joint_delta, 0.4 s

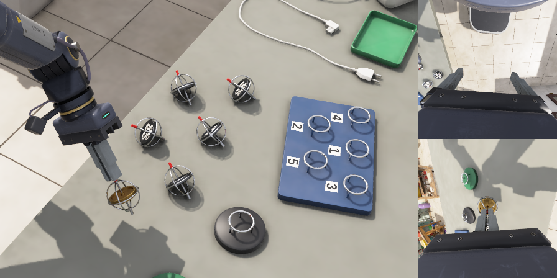R joints -6 28 -14 115 -66 60 33, 387 -391 117, -8 -62 -78, -17 78 -60, 4. L joints -48 24 -7 88 -12 82 45, 372 -8 310, 0 0 -100, 0 100 0, 110. Torso joints 501. Camera -130 -923 1080, 54 36 -76, 61 -79 7

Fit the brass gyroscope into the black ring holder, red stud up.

R577455511433581460332496
